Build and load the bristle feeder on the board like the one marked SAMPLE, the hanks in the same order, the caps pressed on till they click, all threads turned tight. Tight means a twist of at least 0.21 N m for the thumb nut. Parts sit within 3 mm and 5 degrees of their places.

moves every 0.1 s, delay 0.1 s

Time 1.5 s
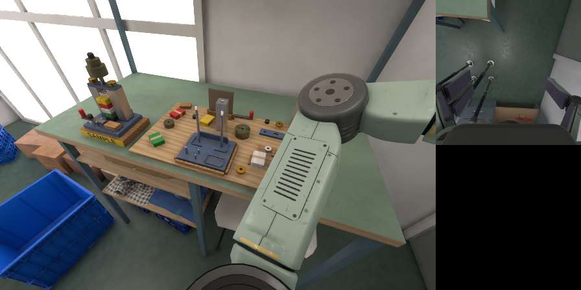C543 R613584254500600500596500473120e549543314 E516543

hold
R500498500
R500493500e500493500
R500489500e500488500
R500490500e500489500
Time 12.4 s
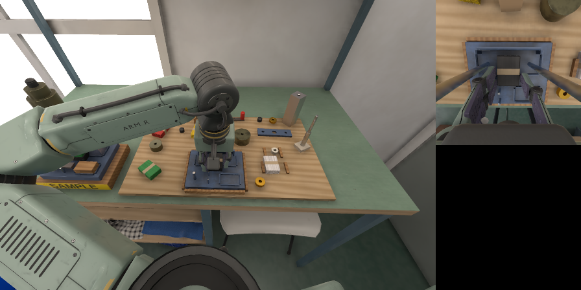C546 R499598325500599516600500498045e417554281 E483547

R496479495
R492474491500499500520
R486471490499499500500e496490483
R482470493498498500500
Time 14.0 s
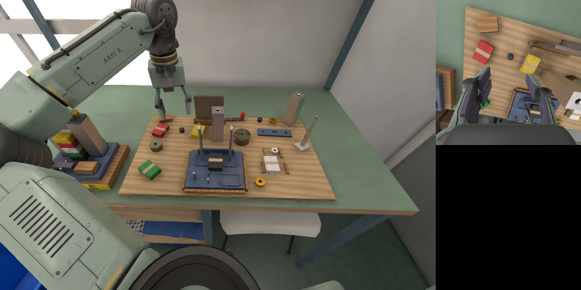C546 R464584366499600503597500523065e422551289 E483547

R465512537498495500500e511494513
R471512536499495500500e512501519
R480512531500496500500e511505519
R489510523500497500500
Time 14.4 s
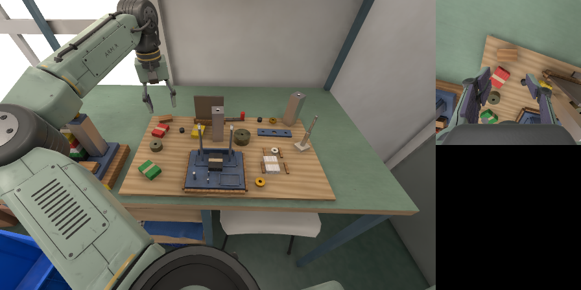C546 R452589380501600500595499530065e427551296 E483547

R495505512
R499502504
hold
hold
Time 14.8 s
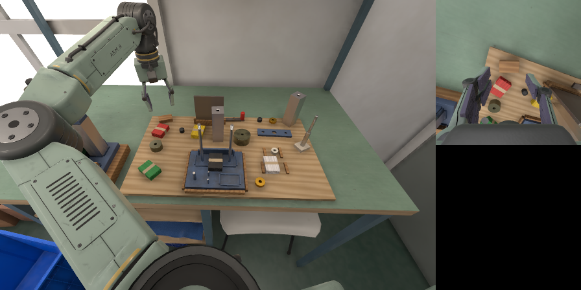C546 R451590384500600500595500531065e429551299 E483547

hold
hold
hold
R501500500
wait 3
Re502492499
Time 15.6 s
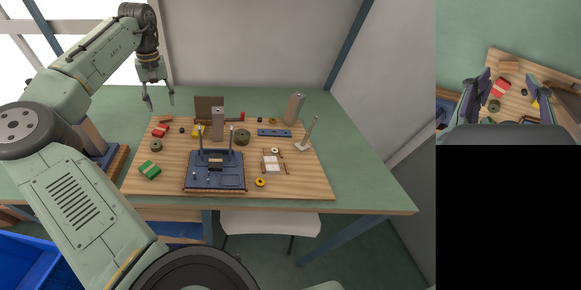C546 R451590384500600500595500531065e429551299 E483547

Re504481495
Re507472493
Re510470493
Re512470494
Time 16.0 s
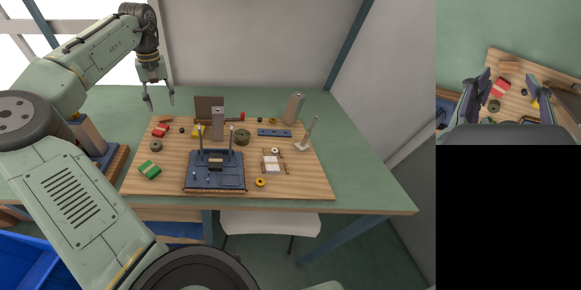C546 R451590384500600500595500531065e432541296 E483547

Re514472495
Re515473496
Re512481497
hold
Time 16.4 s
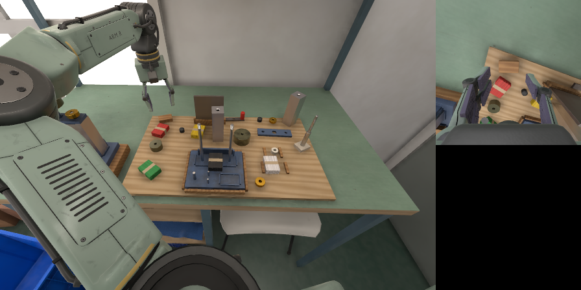C546 R451590384500600500595500531065e437530294 E483547

hold
hold
R500510501500501501500e495508501
R501521501e489517503
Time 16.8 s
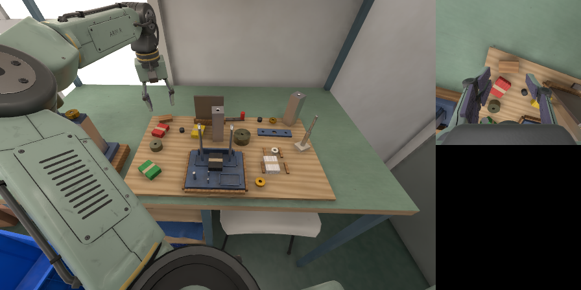C546 R451590384500600500595500531065e437531294 E483547

R501527501e485524503
R500528501501500500500e484528503
R499522501e488523502
R500515500e492515501
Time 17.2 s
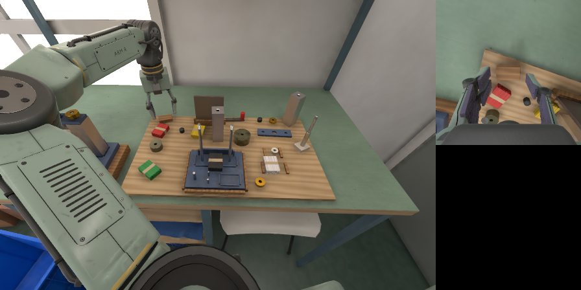C546 R451602384499600501595500530065e431542296 E483547

R501507500
hold
hold
R500500500500500500480
hold
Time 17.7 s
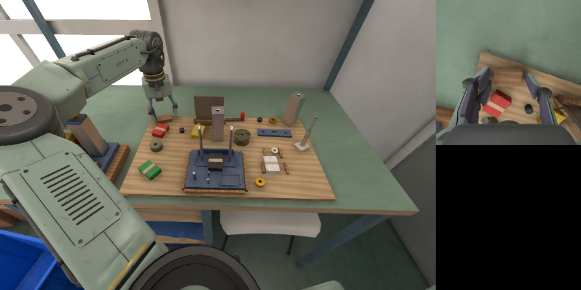C546 R451605384499600501595500530065e430544296 E483547

hold
hold
hold
hold
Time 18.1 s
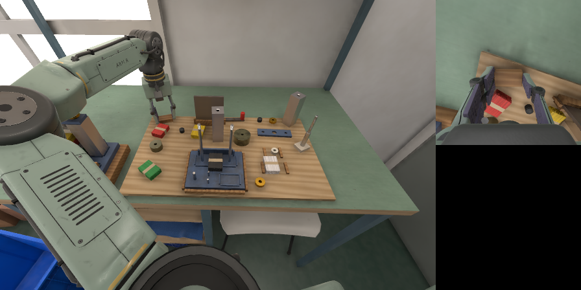C546 R451605384499600501595500530050e430544296 E483547

hold
hold
R500496500
R500491499e498504500
R502483493e494507497
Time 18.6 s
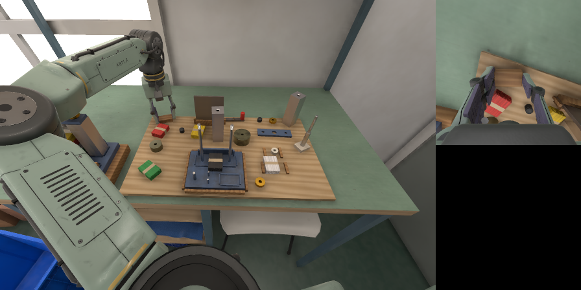C546 R451604384499600501595500530049e430544296 E483547

R504477485e491506492
R508474471e488496481
R512477459499501500500e485491471
R514483452499503500500e482499469
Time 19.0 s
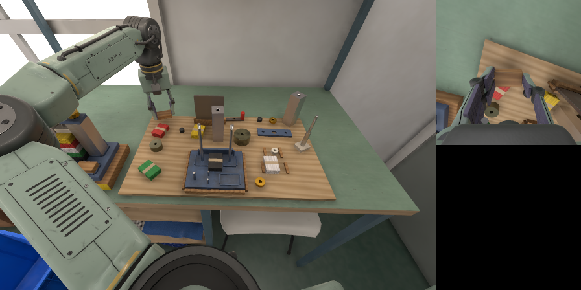C546 R454594375499600502595501530049e425543287 E483547

R515488448499504499500e481503467
R515493447499505499500e484500465
R516497446498507499500e486498464
R519501446498507499500e488500466
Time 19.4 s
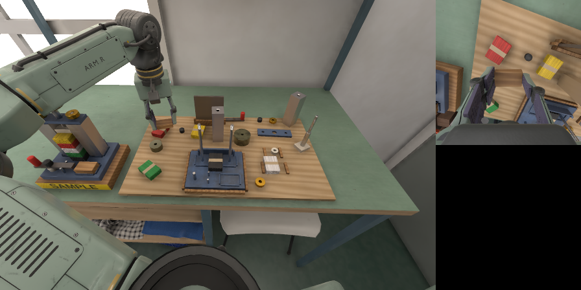C546 R460589353499600502597501524049e417543272 E483547

R521504448499507499500e490502469
R526503451499508500500e494500475
R532499455498508500500e498497485
R539496462498507499500e502493496
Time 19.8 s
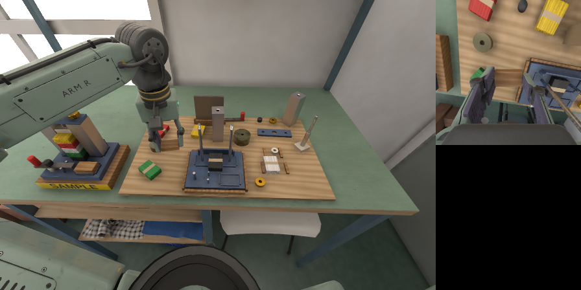C546 R471590331499600502599501513049e414543261 E483547

R544494468498507499500e506489506
R550498473498507499500e507496523
R551505480499506499500e509503537
R550513487499506499500e510509546
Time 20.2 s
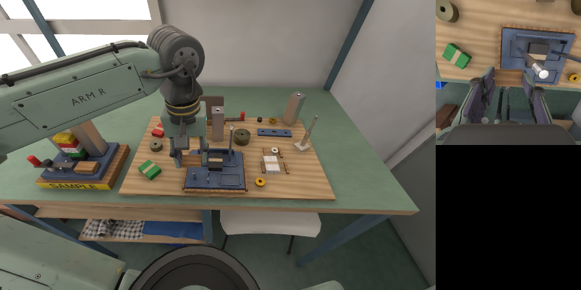C546 R490588318499600501600501503049e417540269 E483547

R546519492499505499500e514511549
R536519496e514506537
R524515499
R513508499
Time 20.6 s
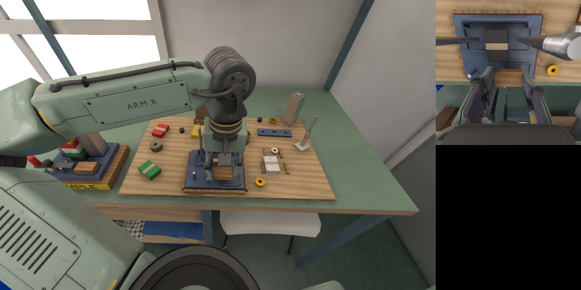C546 R507596315499600500600501497049e423542285 E483547

hold
hold
hold
R501504501
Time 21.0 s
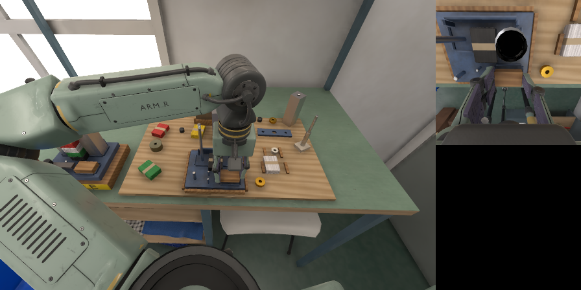C546 R509597315500600500600500497049e424542285 E483547

R501508501501500500500
R501509500
R500507500
R500504500
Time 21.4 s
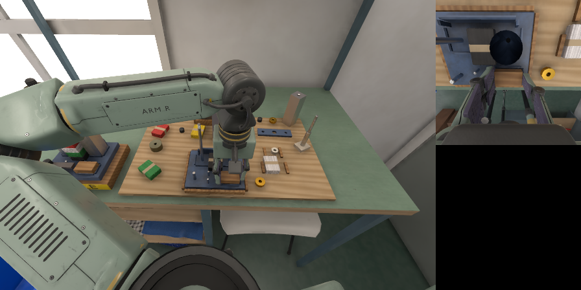C546 R509600315500600501600500497049e424543286 E483547

hold
hold
R501501500500500500510
R501501500500500500507
hold
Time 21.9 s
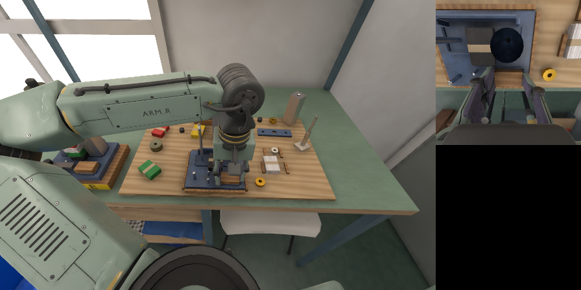C546 R510600315500600501600500497052e424543286 E483547

hold
hold
hold
R500495500
R499489500
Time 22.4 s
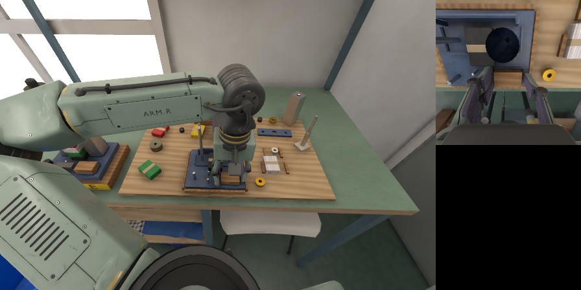C546 R510600315500600501600500497057e424543286 E483547

R494483501
R486481501500498500500
R472483503501490500500
R458488505503481500497e480502457
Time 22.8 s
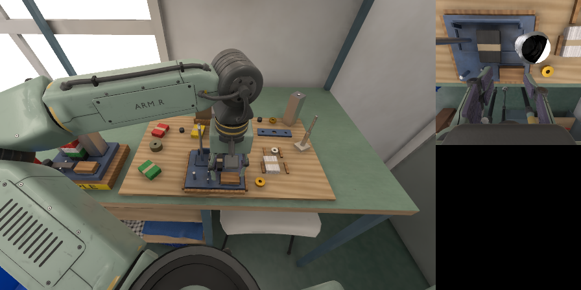C546 R505593315500600501600500501057e420543279 E483547

R448495507504473501500e479502447
R442501508505468502500e483503445
R442506509505467502500e488503449
R442510509504466503500
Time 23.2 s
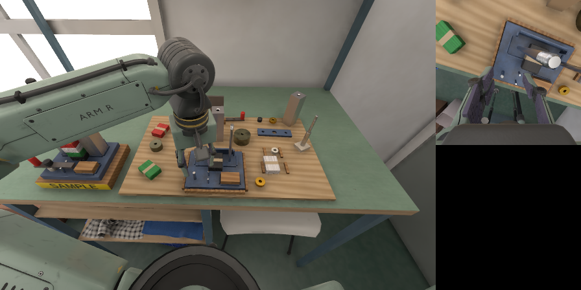C546 R482591318497600507591499541054e413545256 E483547

R446511508504469504500
R452509507503475504500
R462506505502482503500
R474504504501489502500
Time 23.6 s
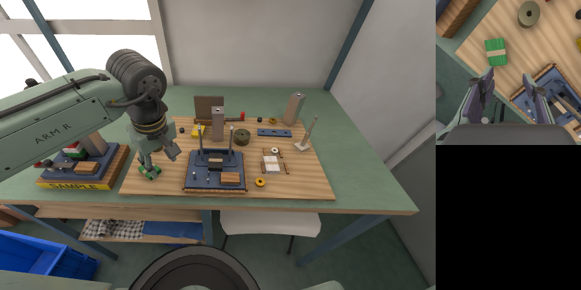C546 R459595322490599509566500575054e411546244 E483547

R487502502501495501500
hold
hold
R501500501500500501500
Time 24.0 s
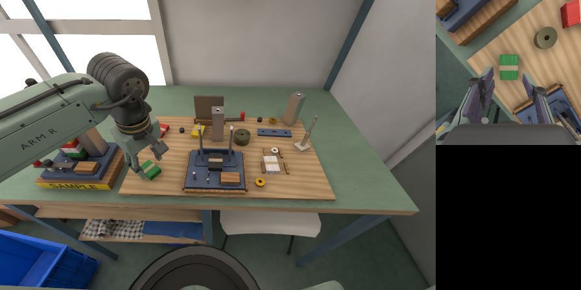C546 R454596322488599509560500580054e411547242 E483547

hold
R500502500
R500511500e500501499
R500520501
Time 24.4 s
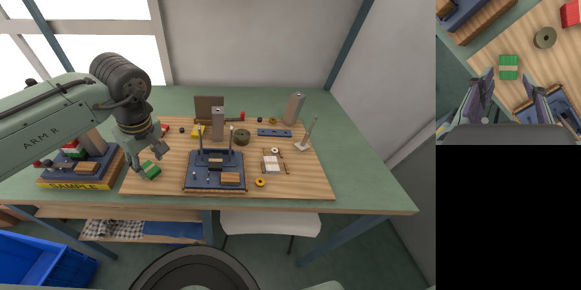C546 R455597322488599509560500580054e411546242 E483547

R500520501
R500516500501500501500
R501509500
R500502500500500500500
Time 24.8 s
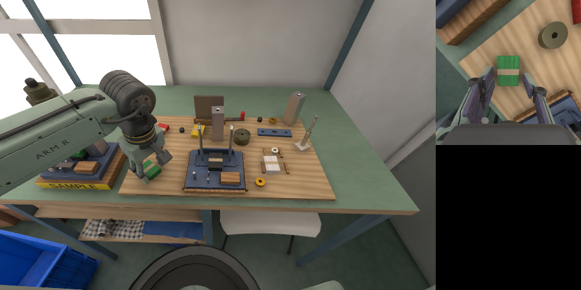C546 R455605322487599510560500580054e410549243 E483547

R500500500
R500500500500500500483
hold
hold
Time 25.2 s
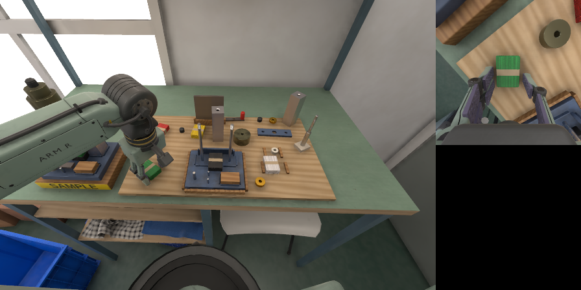C546 R455605322487599510560500580050e410549243 E483547

hold
hold
hold
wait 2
R500496500
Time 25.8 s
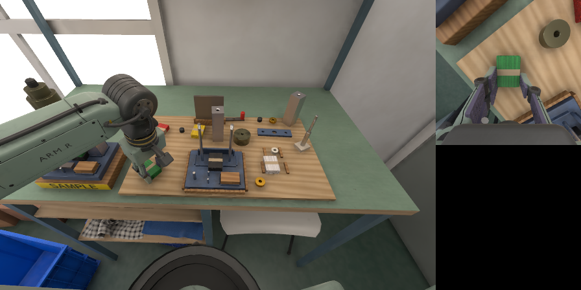C546 R455605323487599510560500580040e410549243 E483547

R500491500
R502482499500505500500
R507476498500511500500
R516472495500516500500e502493501
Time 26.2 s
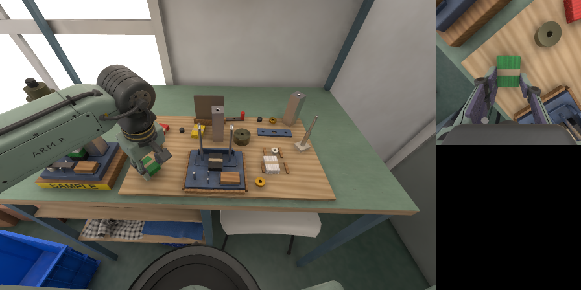C546 R456598322488599511566500575040e411548242 E483547

R525472492499521500500e502492505
R536475488499526500500e501496511
R545480485499530499500e501498517
R548487485499531499500
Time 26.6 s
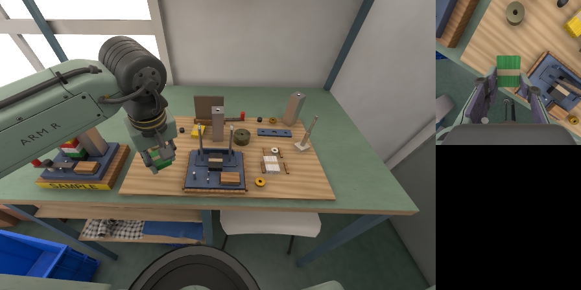C546 R471587317492599514589500545040e412545247 E483547

R549494486499531499500
R546502493500527499500
R540508501500521499500
R535512509499516500500
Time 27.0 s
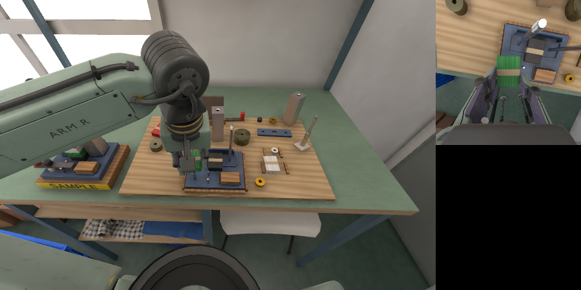C546 R490587314499599516600500507040e414545262 E483547

R527515516500510500500
R518513517e509496523
R510510514500501499500e506496513
R505505509e503499507
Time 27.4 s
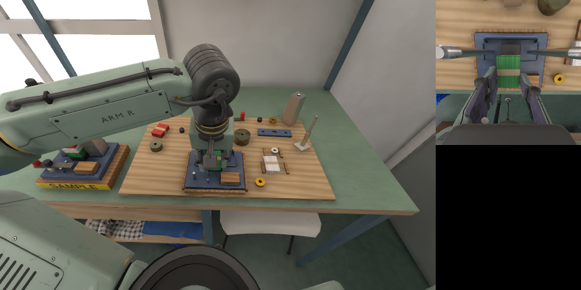C546 R499592321500599515600500497040e418543273 E483547

hold
hold
hold
R500503506501500500500
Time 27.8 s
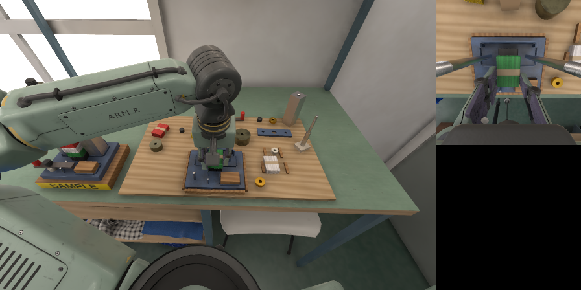C546 R499593322500599515600500497040e418543274 E483547

R500507511
R500509509
R500508504
R500504501
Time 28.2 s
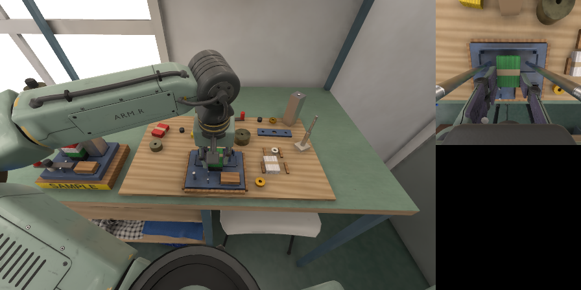C546 R499596325500599516600500497040e418544276 E483547

hold
R500501500500500499500
hold
hold
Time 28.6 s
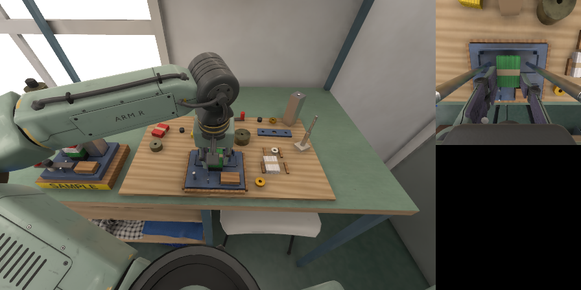C546 R499596325501599516600499497040e418545276 E483547

R500501500500500500510
R500501500500500500505
hold
hold
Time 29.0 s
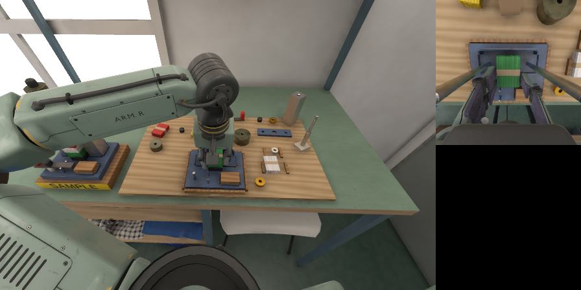C546 R499596325501599516600499497045e418545276 E483547

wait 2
R500491500
R501483500
R506480498498500500500
R513482495495500500510
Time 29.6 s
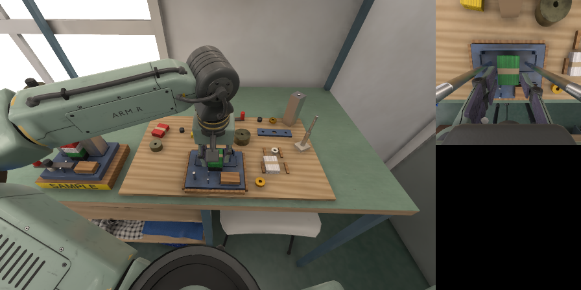C546 R500592325501599516600499497045e419543276 E483547

R525485491491499501500e518493532
R537491489488499501500e527493544
R544499492487499500500e533499550
R545506496487499500500e537506552
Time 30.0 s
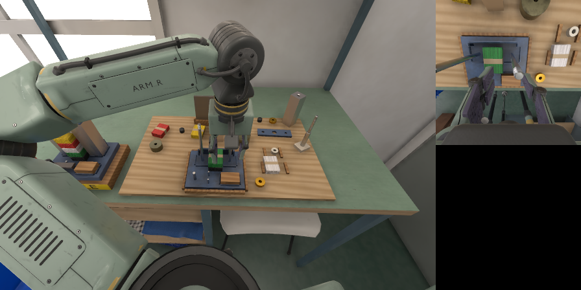C546 R512586321500600502600500499055e430540293 E483547

R544510506487499500500e539506548
R540512517490499500500
R538513524494499500500
R533513525
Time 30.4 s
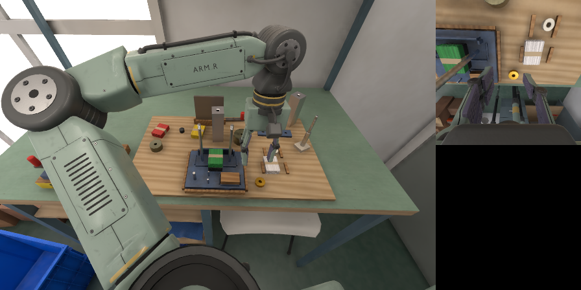C546 R531591325500599485600501500055e447542311 E483547

R525511521
R516508515
R508504508
R503501503
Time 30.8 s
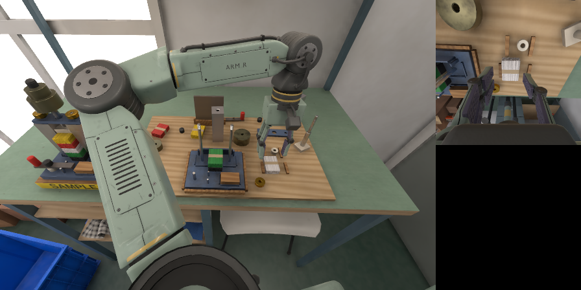C546 R541595333499599484600501500055e455544317 E483547

hold
hold
hold
hold
R500511500
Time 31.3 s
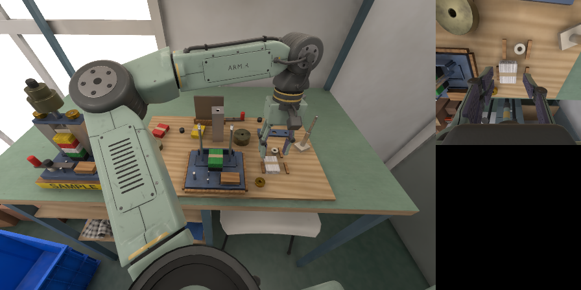C546 R541595334500599484600500500055e455544317 E483547

R499521500501501500500e497506501
R499521501
R500516500
R500509500
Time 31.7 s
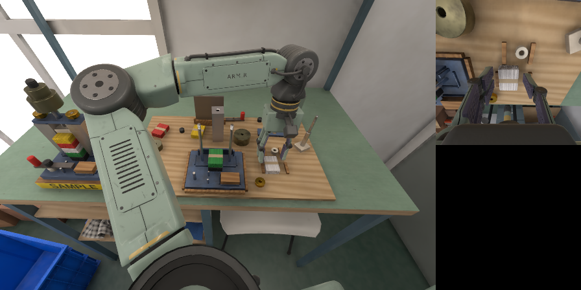C546 R541602334500599485600500500055e454547318 E483547

hold
hold
R500500500500500500482
hold
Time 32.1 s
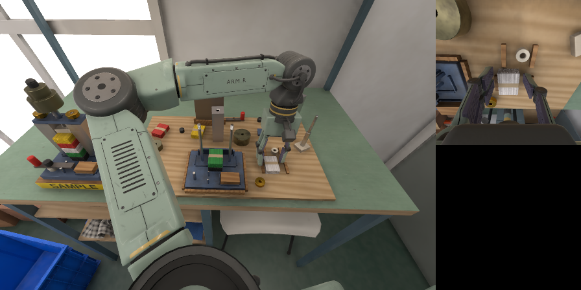C546 R541604334500599485600500500055e454547318 E483547

hold
hold
hold
hold
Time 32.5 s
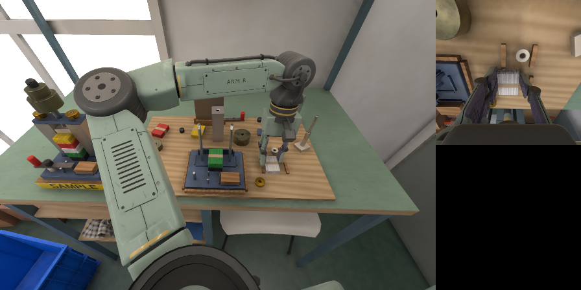C546 R541604334500599485600500500040e454547318 E483547

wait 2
R500496500
R500491499500501500500
R499486499500509500500
R498483498500519500500
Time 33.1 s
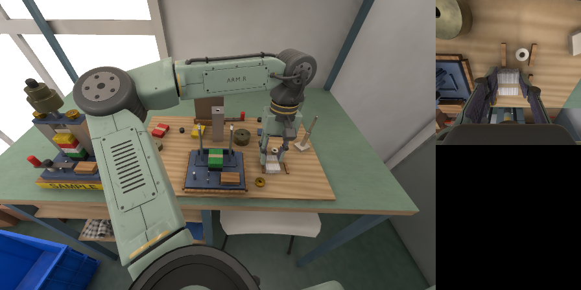C546 R541601333499599485600500497040e454546318 E483547

R496480494500528500500e504498501
R493478490500534500500e504498501
R490480487500537501500e501501501
R487484486500538501500e498504501
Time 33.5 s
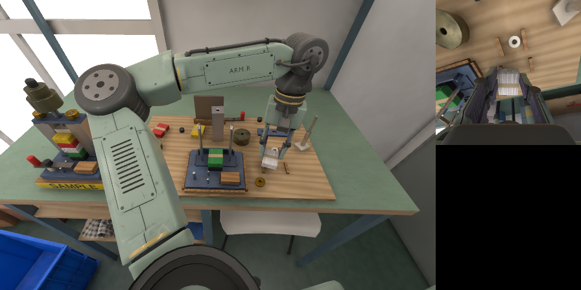C546 R538592330493599487589500455040e455546319 E483547

R486488485499539500500e496501498
R486490485499539500500e492494493
R485492486500538501500e491496493
R483493486500539501500e488493489
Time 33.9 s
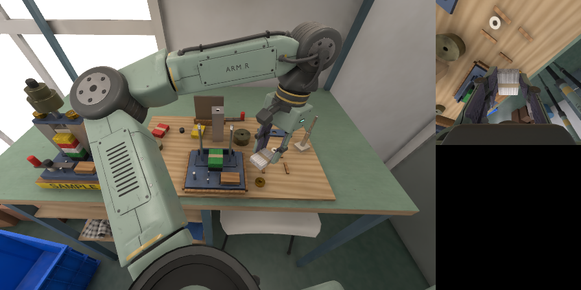C546 R532587324487599493549500413040e452546316 E483547

R482495487499539501500e484492486
R482497488499539500500e483494485
R481498490500540500500e481502487
R481499491500539500500e479501484
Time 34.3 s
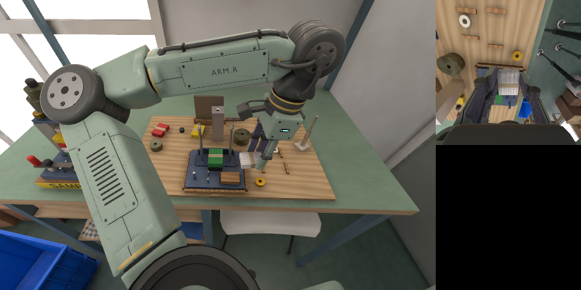C546 R524585318485599502492501400040e444544310 E483547

R480501492499538501500e477498479
R479501493499539501500e475501477
R478501495500540500500e472505474
R477502497500539500500e471507472
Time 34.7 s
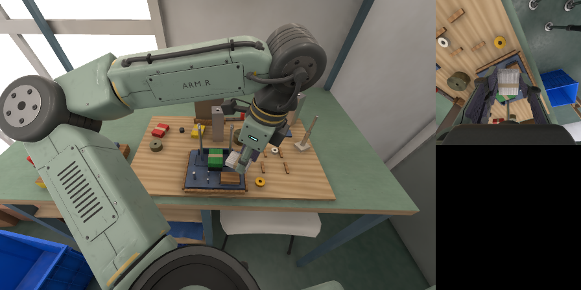C546 R516585315488599510438500421040e433545300 E483547

R476503501500539501500e470505466
R476503506500539501500e472506464
R478503510500536501500e477510470
R480503513500533500500e481512474
